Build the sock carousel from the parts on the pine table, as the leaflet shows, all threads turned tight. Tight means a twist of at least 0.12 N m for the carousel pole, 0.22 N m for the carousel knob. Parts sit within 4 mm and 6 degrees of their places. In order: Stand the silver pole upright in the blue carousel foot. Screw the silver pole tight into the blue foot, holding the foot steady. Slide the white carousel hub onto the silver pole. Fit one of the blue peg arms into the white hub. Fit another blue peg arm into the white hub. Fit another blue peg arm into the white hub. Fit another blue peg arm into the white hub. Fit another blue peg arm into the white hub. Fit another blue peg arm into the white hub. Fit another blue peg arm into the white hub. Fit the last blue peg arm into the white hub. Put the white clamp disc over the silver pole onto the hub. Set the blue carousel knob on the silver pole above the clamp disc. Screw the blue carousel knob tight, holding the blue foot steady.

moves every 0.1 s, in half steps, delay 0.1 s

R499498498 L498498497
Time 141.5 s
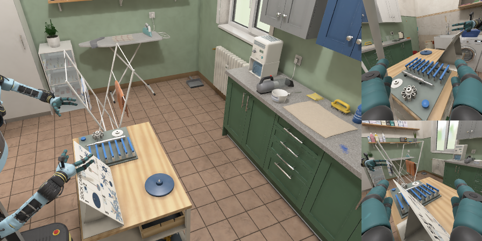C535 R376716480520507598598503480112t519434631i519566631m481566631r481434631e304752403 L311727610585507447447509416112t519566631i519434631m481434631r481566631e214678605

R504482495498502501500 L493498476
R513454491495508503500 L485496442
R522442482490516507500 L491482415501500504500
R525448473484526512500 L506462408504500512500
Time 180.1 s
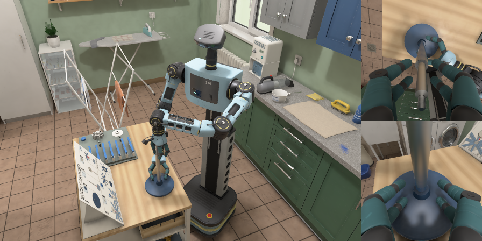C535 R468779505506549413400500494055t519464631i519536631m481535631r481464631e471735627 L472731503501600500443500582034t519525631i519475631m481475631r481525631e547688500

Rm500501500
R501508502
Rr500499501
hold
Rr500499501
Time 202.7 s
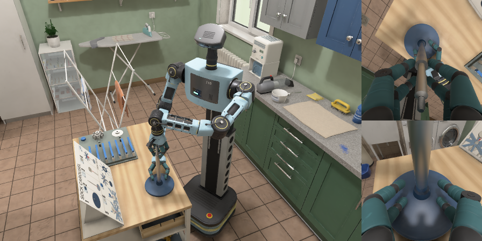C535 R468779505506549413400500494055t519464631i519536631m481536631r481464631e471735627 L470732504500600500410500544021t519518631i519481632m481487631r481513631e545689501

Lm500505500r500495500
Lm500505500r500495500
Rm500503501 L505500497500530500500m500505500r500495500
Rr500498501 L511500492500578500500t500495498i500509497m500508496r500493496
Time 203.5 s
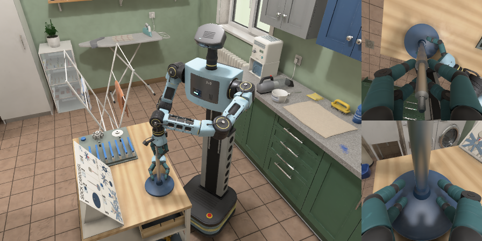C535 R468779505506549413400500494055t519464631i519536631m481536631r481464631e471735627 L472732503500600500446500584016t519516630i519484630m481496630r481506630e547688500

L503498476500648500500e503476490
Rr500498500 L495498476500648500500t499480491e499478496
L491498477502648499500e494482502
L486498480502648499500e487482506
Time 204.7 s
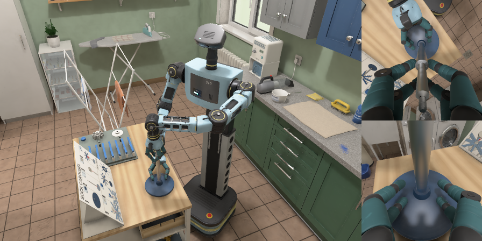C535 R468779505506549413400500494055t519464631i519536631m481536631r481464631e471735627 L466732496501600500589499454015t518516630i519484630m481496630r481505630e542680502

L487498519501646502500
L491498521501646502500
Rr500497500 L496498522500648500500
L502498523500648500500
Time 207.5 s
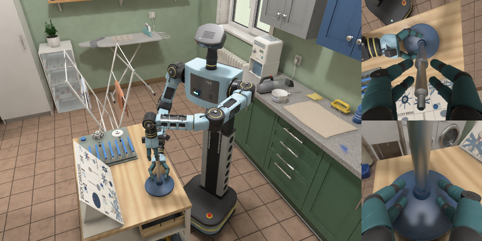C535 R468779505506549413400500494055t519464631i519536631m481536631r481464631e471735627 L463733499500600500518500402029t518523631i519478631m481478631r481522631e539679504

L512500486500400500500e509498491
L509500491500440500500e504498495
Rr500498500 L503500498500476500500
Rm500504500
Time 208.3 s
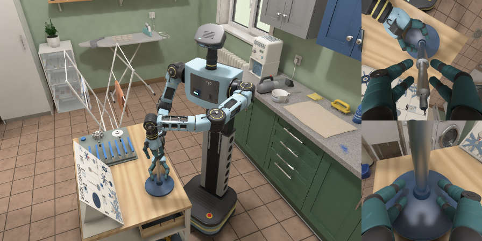C535 R468779505506549413400500494055t519464631i519536631m481536631r481464631e471735627 L465732497500600500573500432029t518523631i519478631m481478631r481522631e541679503

Rm500504501 L519500492500390500500
L521500492500372500500
L524498495500366500500e521508485
L523498501500364500500e521506485
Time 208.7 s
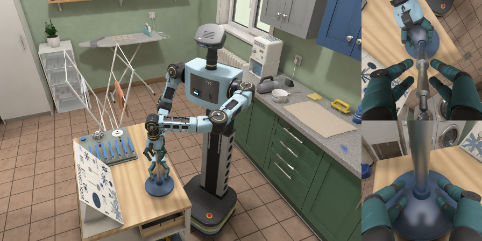C535 R468779505506549413400500494055t519464631i519536631m481536631r481464631e471735627 L467732496500600500597500477029t518523631i519478631m481478631r481522631e543680501

L523500505500364500500
L520500511500364500500
L519500513500364500500
L514500517500366500500
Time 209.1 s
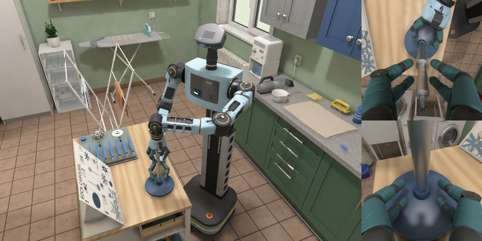C535 R468779505505549413400500494055t519464631i519536631m481536631r481464631e471735627 L471732496500600500584500554029t518523631i519478631m481478631r481522631e547682498

L513500518500366500500e508514497
Rm500505500 L508500521500364500500e503512500
L503500522500364500500e498512504
L499500523500364500500e496514508
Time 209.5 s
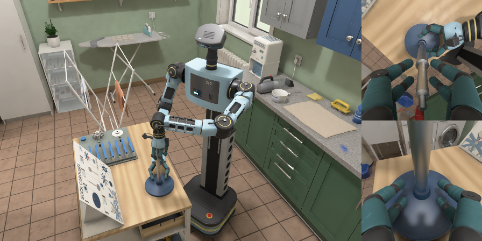C535 R468779505505549413400500494055t519464631i519536631m481536631r481464631e471736627 L473732499500600499520501598029t518523631i519478631m481478631r481522631e549685498

L495500521500366500500t500496500i500504500m500504500r500496500e491514511
L491500519500364500500e488514514
L487500516500364500500t500496500i500504500m500504500e484512516
L483500514500364500500t500496500i500504500m500504500r500496500e481512518
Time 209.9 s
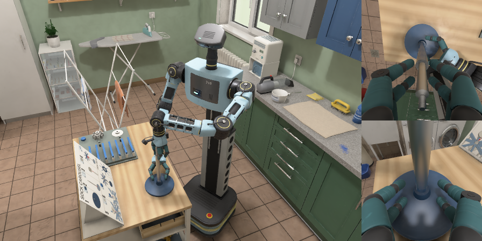C535 R468779505506549413400500494055t519464631i519536631m481536631r481464631e471735627 L472732503500600500444500583024t518520631i519480631m481480631r481520631e548687499

L487500509500394500500t500496500i500504500m500504500e483508514
L492500506500436500500t500501500i500499500m500504500r500496500
Lm500504501r500496501
Lt500501500m500504501
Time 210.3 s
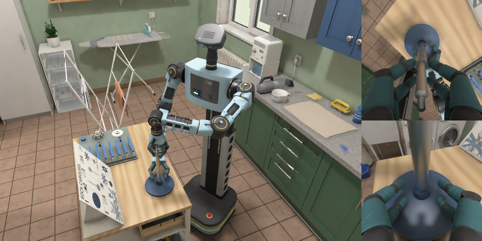C535 R468779505506549413400500494055t519464631i519536631m481536631r481464631e471735627 L470732504500600500405500531020t518518631i519482631m481485631r481516630e545689502

Lm500504500r500496500
Lm500506500r500495500
L504500499500518500500m500506500r500495500
L509500496500556500500m500505500r500495500
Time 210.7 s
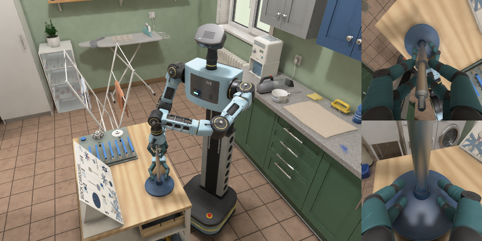C535 R468779505506549413400500494055t519464631i519536631m481536631r481464631e471735627 L469732504500600500404500528022t518519631i519481631m481490631r481511631e545689502

L514500492500592500500m500504500r500495500
L516500488500614500500t500496499i500505499m500506498r500495498
Rm500504501 L515500487500620500500t500486495i500519493m500518490r500482490
L513500484500622500500t500479490i500530485m500529480r500472481e512484486
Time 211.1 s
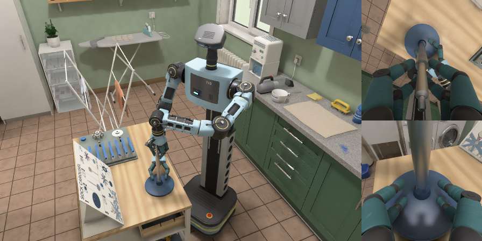C535 R468779505506549413400500494055t519464631i519536631m481536631r481464631e471735627 L471732503500600500425500566021t518518631i519482631m481494632r481507631e547688500

L509500481500622500500t500478489i500532482m500531477r500469478e511482487
L505498479502622499500e506480491
Rm500505501 L503498480502612499500e504486495
L500498483500596500500e500488497
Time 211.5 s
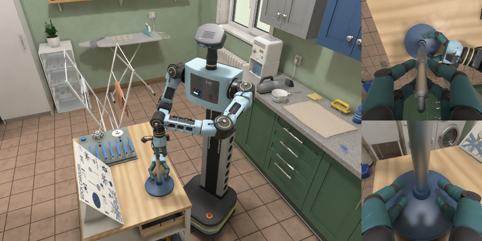C535 R468779505505549413400500494055t519464631i519536631m481536631r481464631e471735627 L473733501500600500487500599015t518516630i519484630m481496630r481505630e549686498

L498498487500580500500e497490500
Rm500505500 L497498490500570500500e497488500
L497498490500566500500
R501508502502500499500 L496500491501566502500
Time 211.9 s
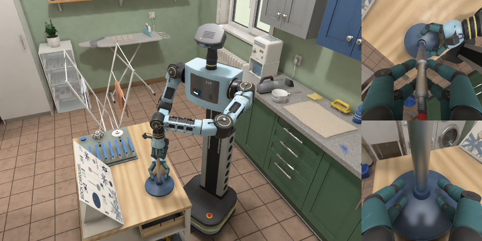C535 R468779505505549413400500494055t519464631i519536631m481536631r481463631e471735627 L472733498500600500539500592015t519516630i519484630m481496630r481505630e548684498

Rm500505500 L495500489501566502500
L493498490500566500500
L494498492500566500500
L493498493500566500500
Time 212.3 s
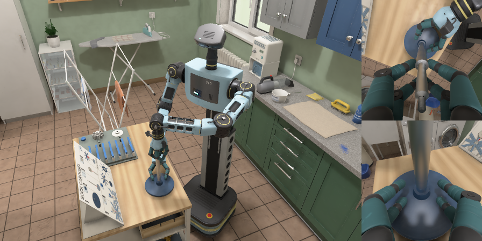C535 R468779505505549413400500494055t519464631i519536631m481536631r481464631e471735627 L471733497500600500571500570015t519516630i519484630m481496630r481505630e548683498

L493498493500566500500
L491498494500566500500
Rm500506500 L491498494500566500500
L490498497500566500500
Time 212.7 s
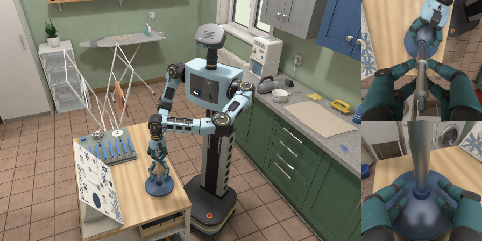C535 R468779505505549413400500494055t519464631i519536631m481536631r481464631e471735627 L470733496500600500593500538015t519516630i519484630m481496630r481505630e546682499

Rr500499500 L490498497500566500500
L489498498500566500500
R501508502 L490498500500566500500
Rr500499501 L490498500500566500500e490488507
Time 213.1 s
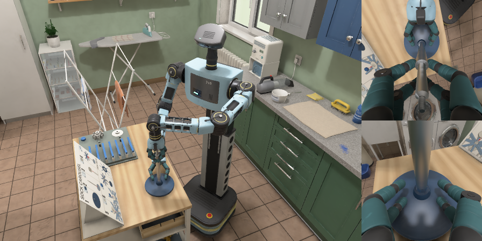C535 R468779505505549413400500494055t519464631i519536631m481536631r481464631e471735627 L468733495500600500600500499015t519516630i519484630m481496630r481505630e544681500

L490498503500566500500e486488508
L490498503500566500500e490486507
L491498504500566500500e489492508
Rr500498500 L491498504500566500500
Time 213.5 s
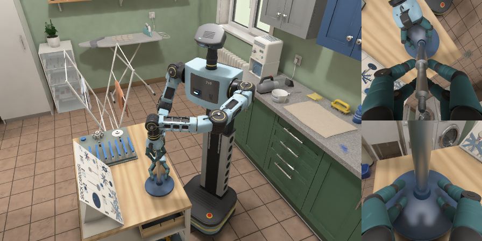C535 R468779505506549413400500494055t519464631i519536631m481537631r481464631e471735627 L466733496500600499592500461015t519516630i519484630m481496630r481505630e543680501

Rm500504501 L492500506502568499500
L493498507500568500500
L493498507500568500500
R500500500500500500500 L502500499500500500500
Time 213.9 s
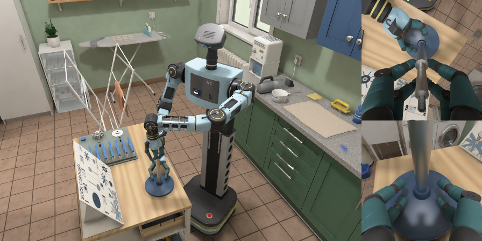C535 R468779505505549413400500494055t519464631i519536631m481537631r481464631e471735627 L465733497500600500570500428015t519516630i519484630m481496630r481505630e541679502

Rm500504500 Lt499480491i501532482
hold
L503500500
R503500500m500499500
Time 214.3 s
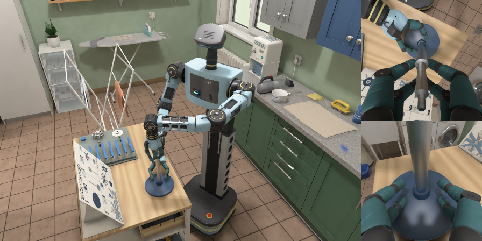C535 R468779505505549413400500494055t519464631i519536631m481539631r481463631e471735627 L465733497500600500569500428015t519515630i519484630m481496630r481505630e541679502

Rm500497500
R503504500 L501500502500508500500t500483493i501528485m500527482r500474483
R503508500m500497500r500501500 L500500503500522500500t500489496i501520491m500519489r500482490
R503510500 L499500506500534500500t500492498i501515494m500514493r500486493
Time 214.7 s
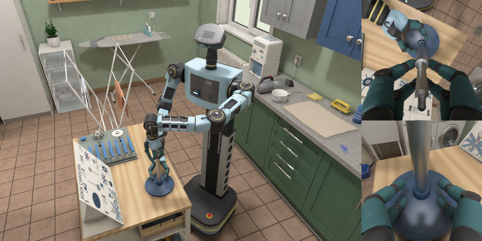C535 R468779505506549413400500494055t519464631i519536631m481538631r481463631e471735627 L465733497500600500568500427015t519516630i519484630m481496630r481506630e541679502

Rm500497500 L499500506500540500500i501515494
Rm500496500 L499500506500534500500i501516494m500515492
Lt499488495i501519491m500519489r500482490
Rm500495499 Lt499485494i501522490m500522487r500479488
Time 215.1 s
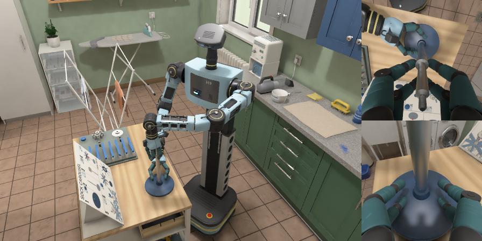C535 R468779505506549413400500494055t519464631i519536631m481538631r481463631e471735627 L464733498500600500552500414016t519517631i519484630m481495631r481506630e540679503

R503510500 L502500499t499483493i501525487m500525484r500476485
Rm500494499 Lt500481492i501528485m500527482r500473483
Lt500479490i501532482m500531478r500470479
Rr500502501 L501500502500508500500i501532482
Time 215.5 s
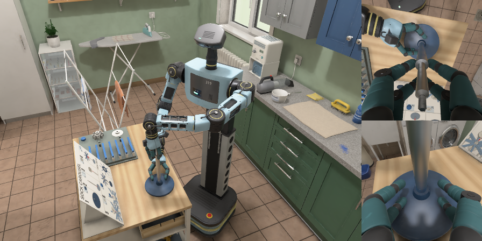C535 R468779505506549413400501494055t519464631i519536631m481538631r481463631e471735627 L464733498501600500550500414016t519516630i519484630m481496631r481506630e540679503

Rm500493500 L501500502501518502500t499479490i501532481
L501500504501528502500i501532481
Rm500492500 L501500504500530500500i501532481
Rr500503500 L501500504500526500500i501532481
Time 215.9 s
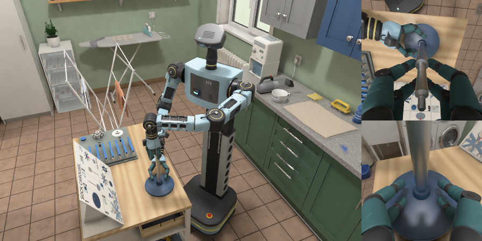C535 R468779505506549413400501494055t519464631i519536631m481538631r481463631e470735627 L464733498500600500541500409015t519516630i519484630m481496631r481506630e540679503

Rm500492500 L501500502i502532481
Rm500492500 Li502532481
Rm500492500r500504500 Li502532482
Rm500491500 Li502532482
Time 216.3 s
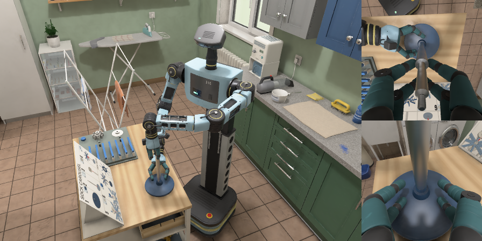C535 R468779505506549413400501494055t519464631i519536631m481537631r481463631e471735627 L464733498500600500533500406015t519516630i519484630m481496631r481506630e540679503

Lt499480491i502531483m500529479r500471480
Rr500505500 Lt499490496i501516493m500515491r500485492
L503498500t500501500i500499500m500499500r500501500
Rm500491499 Lt500502500i500498500m500498500r500502500
Rm500490499r500506500 Lt500504500i500496500m500496500r500504500
Lt500510500i500489500m500484500r500516500
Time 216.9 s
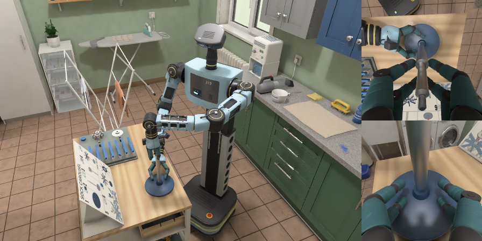C535 R468779505505549413400500494055t519464631i519536631m481537631r481463631e471735627 L464732499500600500533500406020t519518631i519482630m481493631r481508631e540679503

Lt500511500m500483500r500516500
Rr500506500 Lt499505500i500495500m500486500
Rm500490499r500507500 Lt499499500i500500501
L502478499r500503500
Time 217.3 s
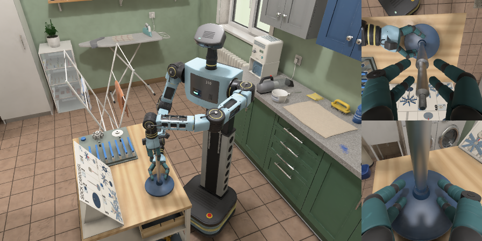C535 R468779505506549413400500494055t519464631i519536631m481537631r481463631e471735627 L464732499500600500533500406038t519528631i519473630m481477631r481523631e540679503

L502446499e496466498
Rm500490499 L502416499i500501500
Rr500507500 L503402498
Rr500508500 L504400499
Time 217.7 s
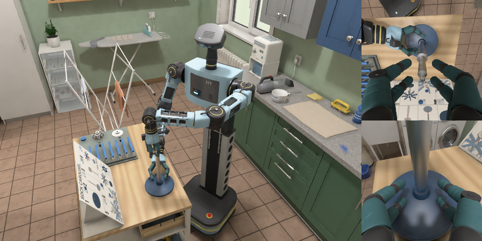C535 R468779505506549413400500494055t519464631i519536631m481537631r481463631e471735627 L463723499500600500533500406035t518525631i519475631m481475631r481525631e540675503

L502400499
L502420499
Rm500489499
Rr500508499 L502482499
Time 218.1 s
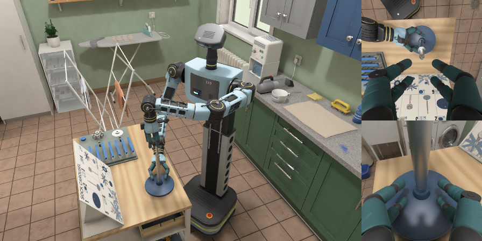C535 R468779505506549413400500494055t519464631i519536631m481536631r481463631e471735627 L464708499500600500533500406034t518525631i519475631m481475631r481525631e539667504

hold
hold
L503500498500494500500
L505502494500456500500
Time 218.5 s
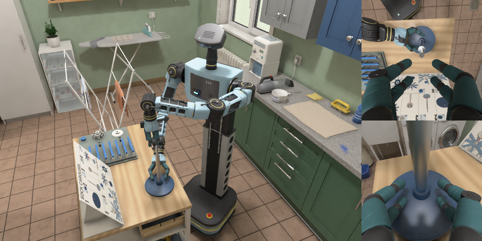C535 R468779505505549413400500494055t519464631i519536631m481536631r481463631e471735627 L464706498500600500533500406034t518525631i519475631m481475631r481525631e538666504

Rr500509500 L511502487500414500500
L516500484500380500500
L518500484500368500500e517500486
L521500488500366500500
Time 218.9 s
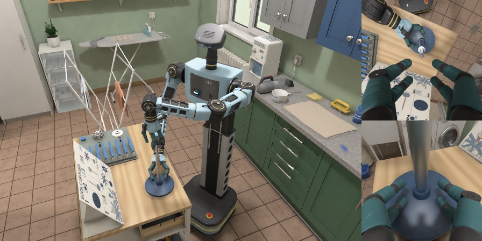C535 R468779505506549413400500494055t519464631i519536631m481536631r481463631e471735627 L465706497500600500574500433034t518525631i519475631m481475631r481525631e539667503

Rm500489500r500510500 L521500492500366500500
Rr500510499 L524500495500366500500
L524500500500364500500
L522500504500364500500
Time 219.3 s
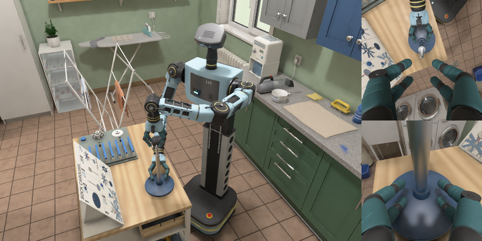C535 R468779505505549413400500494055t519464631i519536631m481536631r481463631e471735627 L469706495500600500600500506034t518525631i519475631m481475631r481525631e543668500

L520500508502364499500e515508487
L518500512502366499500e512506489
Rm500489499 L515500514502372499500e511504492
L511500512500410500500
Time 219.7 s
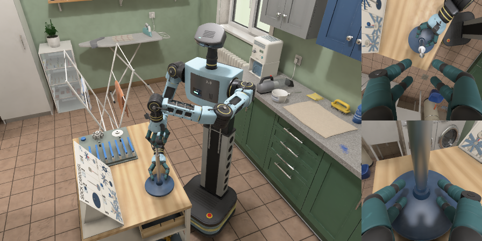C535 R468779505505549413400500494055t519464631i519536631m481536632r481463631e471735627 L472706497500600500565500576034t518525631i519475631m481475631r481525631e546670498

Rr500511499 L505500507500452500500
hold
hold
Rm500490498
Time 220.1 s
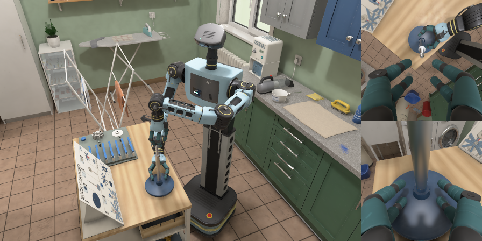C535 R468779505505549413400500494055t519464631i519536631m481536631r481463631e471735627 L473706498500600500540500592034t518525631i519475631m481475631r481525631e547670497

R501508502 L508500497500500503500
R502492513 L538502478498498514500
R503472528504500499500 L576504456497494527500
R501450553 L608506441497492537500
R498436577t500505500i500495500m500493500r500507500 L622504440496492542500
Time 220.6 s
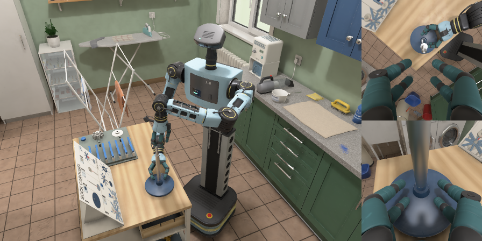C535 R467778507506550413400501494055t519464631i519536631m481529630r481471631e471735629 L477707495494600499538504592034t518525631i519475631m481475631r481525631e555673493

R486436598500504500500m500498501r500502500 L625504441494494543500
R465442606500510500500t500505500i500495500r500500501 L620506441496494542500e688526492
R435456602500518497500t500505500i500495500m500502501 L616506439497494541500e691514514
R413468591501524494500t500505500i500495500 L612506437501496539500
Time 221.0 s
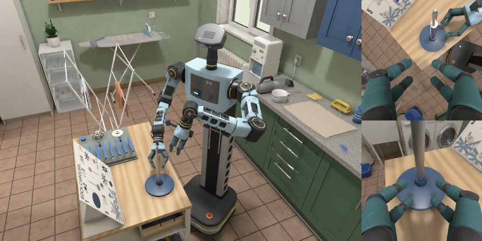C535 R465768521504551414400501496047t519469631i519532631m481525630r481475631e471733645 L497708484468595495532516593034t518525631i519475631m481475631r481525631e586680486

R399478582503528493500t500503499i500495499m500497499r500504499 L613506434503496539500
R394482578503530493500t500506499i500490498m500490498r500510498 L616504435508496536500
R391482578503530493500t500501500i500499500m500501500r500499500 L616502435514496534500
R391482578504530495500e485464548 L614500436520496532500
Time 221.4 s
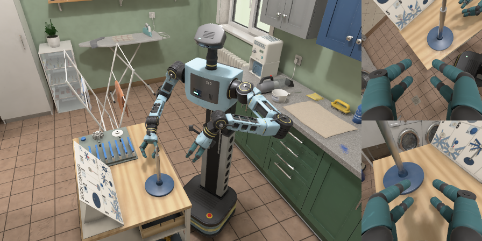C535 R449763536493552415401504511035t519474630i519525631m481523630r481478630e468727657 L515709473447585495525521594034t518525631i519475631m481475631r481525631e617679493

R389484579505532494500i500503501e487464544 L612498433525496529500
R389484579505532494500 L611496431531494527500
R389486579505532494500 L611494431533494526500
R389486579505534497500 L605496437530494525500
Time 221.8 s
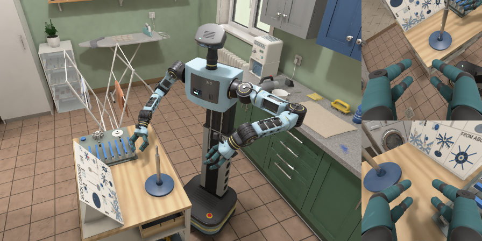C535 R431760549481555419404508528035t519474631i519526631m481526631r481475631e466720666 L535708462433574504519512597034t518525631i519475631m481475631r481525631e633671504

R389486579507536495500 L575496457520494518500
R390488580507536495500
R391490582508538497500
R390492583508540497500e503498505 L500498503500500500500
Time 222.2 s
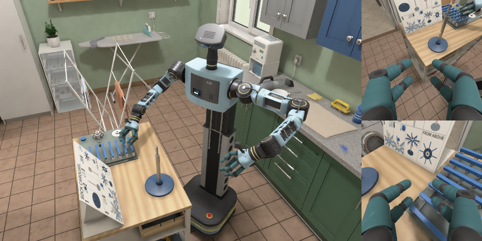C535 R412758562468559426412510546036t519474631i519526631m481526631r481474631e465716670 L549708453424564511515500599034t518525631i519475631m481475631r481525631e637668508

R390494583509542499500
R391494582509542499500
R391494582509542499500
R393496584509544499500e492512481
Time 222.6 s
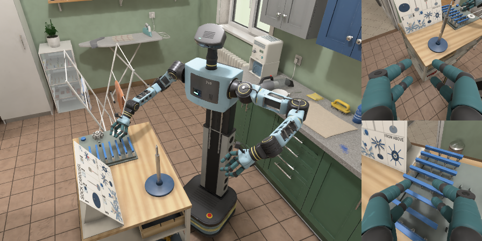C535 R393757576453562437425509565036t519474631i519526631m481526631r481474631e465716670 L548708453424564512515500599034t518525631i519475631m481475631r481525631e637668508

R393496584509546499500e485512476
R393498584510548500500e482512471
R394498583510548500500e476512466
R394498583510548500500
